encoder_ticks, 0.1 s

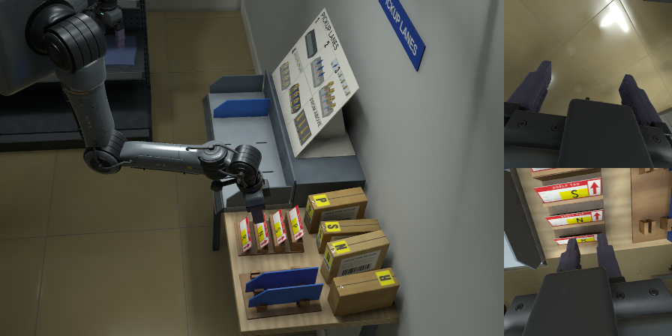R joints 3 -3 57 104 4 -91 -24, 296 -587 141, 17 -13 -98, -62 -78 -1, 26. L joints 22 0 18 79 -35 -102 18, 537 315 154, 0 0 -100, 0 -100 0, 94. Torso joints 637. Base. Camera -573 -1225 1397, 56 43 -71, 66 -75 7
2083,2010,2701,3231,2098,1012,1779,26,2293,2045,2253,2949,1652,890,2248,94,637,0,0,2048

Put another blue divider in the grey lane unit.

2118,2040,2799,3190,2070,1011,1710,26,2293,2045,2252,2949,1652,890,2248,94,637,0,0,2048
